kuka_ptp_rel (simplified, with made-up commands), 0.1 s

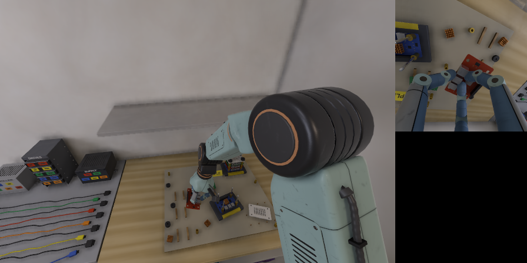R joints -11 24 113 15 37 -81, 437 132 127, 1 18 -98, 17 97 18, 16, tips 0 -19 146, 11 8 144, -12 8 144. Torso joints 313. Base. Camera 56 196 734, 81 -14 -56, -17 -99 0

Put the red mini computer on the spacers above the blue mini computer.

PTP_REL {A1 1.70, A2 -1.10, A3 0.68, A4 -2.02, A5 0.66, A6 9.06}
GRIP(0.7)
